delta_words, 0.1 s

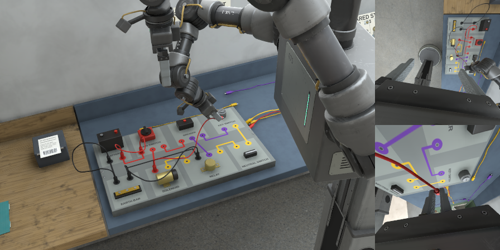R 62 1008 1293, 53 81 24, -38 -3 93, 13. L -87 546 903, 0 100 0, -12 0 99, 110. Base. Camera 1135, -3 63 78, 100 5 0

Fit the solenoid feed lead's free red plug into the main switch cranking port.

R left 44 up 31 near 7 tipnear 5 cw 2 tipleft 17 close 13 L right 0 tipaway 0 B500500500
